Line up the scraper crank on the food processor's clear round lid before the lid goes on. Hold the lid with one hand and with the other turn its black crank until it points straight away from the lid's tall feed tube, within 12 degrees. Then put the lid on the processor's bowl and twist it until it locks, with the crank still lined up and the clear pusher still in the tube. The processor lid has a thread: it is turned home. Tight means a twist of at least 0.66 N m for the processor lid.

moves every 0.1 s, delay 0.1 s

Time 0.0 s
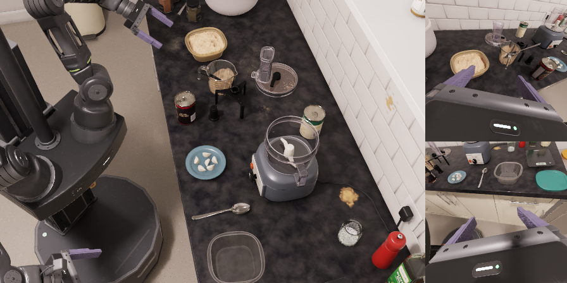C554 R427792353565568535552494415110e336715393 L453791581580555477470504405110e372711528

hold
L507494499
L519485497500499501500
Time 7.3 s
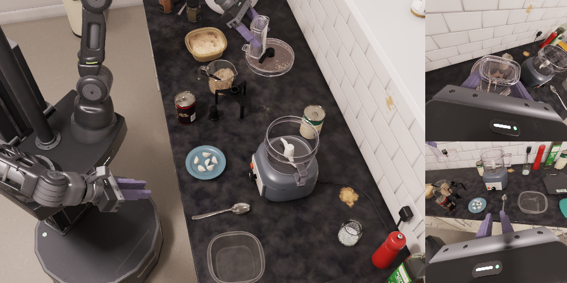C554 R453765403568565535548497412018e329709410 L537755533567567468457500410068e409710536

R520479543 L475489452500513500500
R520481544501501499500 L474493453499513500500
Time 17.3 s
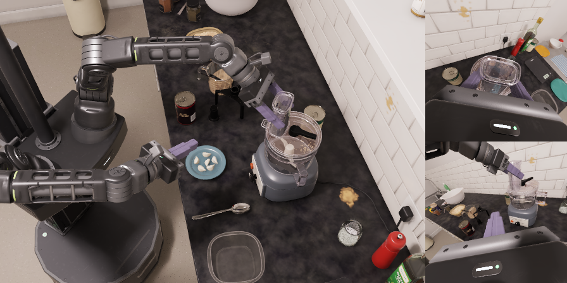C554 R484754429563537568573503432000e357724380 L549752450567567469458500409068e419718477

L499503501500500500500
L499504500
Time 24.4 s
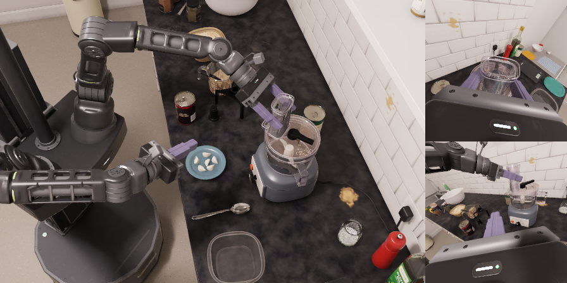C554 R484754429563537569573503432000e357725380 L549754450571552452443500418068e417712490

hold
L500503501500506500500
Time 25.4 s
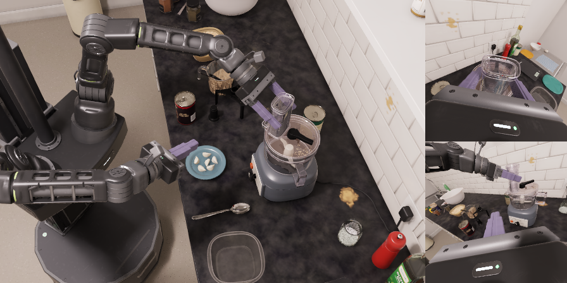C554 R485754429563537569573503432000e357725380 L548754452569552450441500419078e417711493

R498499501500500500540 L468486522
R499499500500500500540 L466484524e468493507
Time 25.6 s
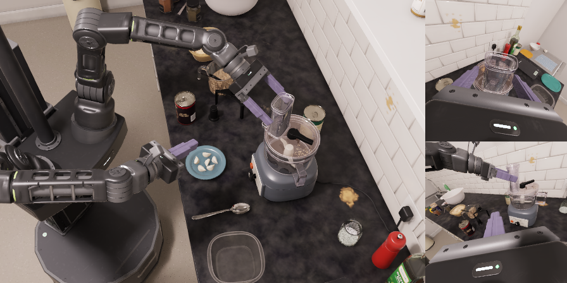C554 R484754429563537569573503432000e357725381 L543751456569551449441500419096e411709497

R499500500500500500540 L465482526e466496500
R499500500500500500540 L466480525e468499497
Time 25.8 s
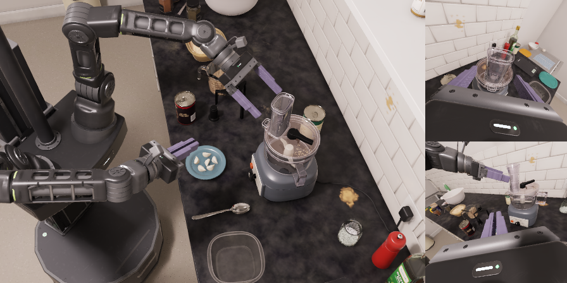C554 R484754429563537569573503432010e357725380 L535748461569551449441500420100e404707499

R499499500500500499540 L468481523e472501495
R499499501500500499532 L473485519e478502495
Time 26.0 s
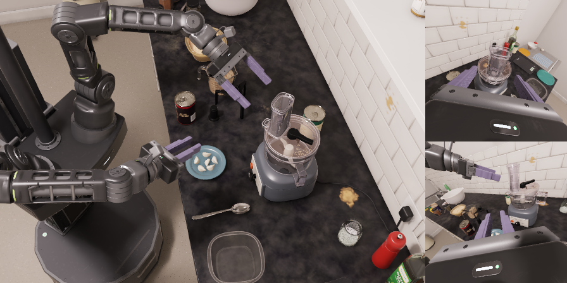C554 R484754429563537569573503432028e357725380 L528744467569551449441500420100e396707498

L480488515e484502496
L489493508e493501497
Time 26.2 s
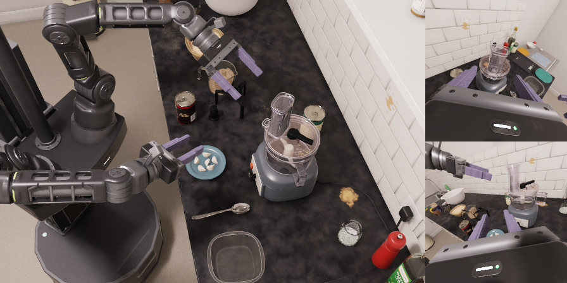C554 R484754429563536569573503432046e357725380 L522741471569551449440500420100e390707497

L496497503
hold
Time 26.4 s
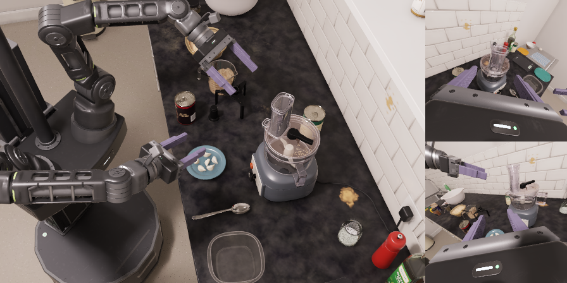C554 R484754429563536569573503432060e357725380 L519739473569552449440500420100e388707497

hold
hold
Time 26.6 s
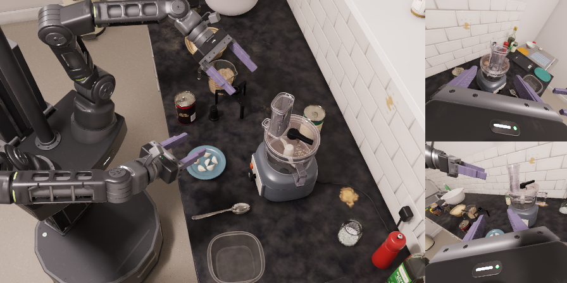C554 R484754429563536569573503432060e357725380 L519739473569552449440500420100e388707497

hold
hold
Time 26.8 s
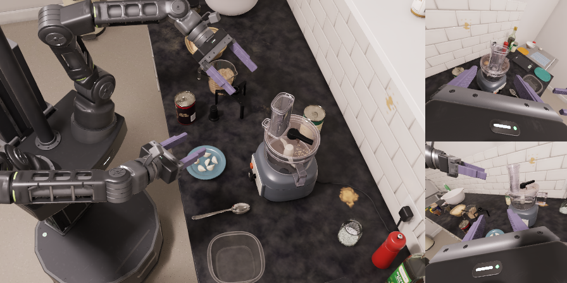C554 R484754429563536569573503432060e357725380 L519739473569552449440500420100e388707497

hold
hold
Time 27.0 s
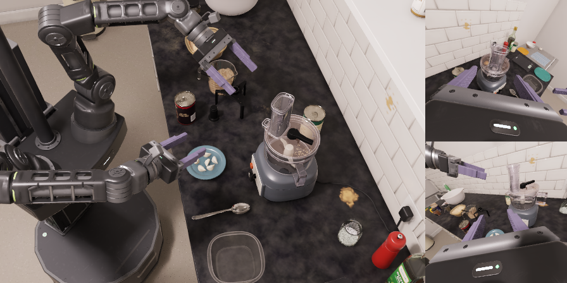C554 R484754429563536569573503432060e357725380 L519739473569552449440500420100e388707497

hold
hold
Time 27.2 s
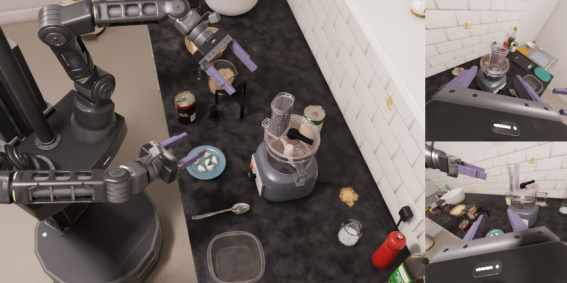C554 R484754429563536569573503432060e357725380 L519739473569552449440500420100e388707497

done
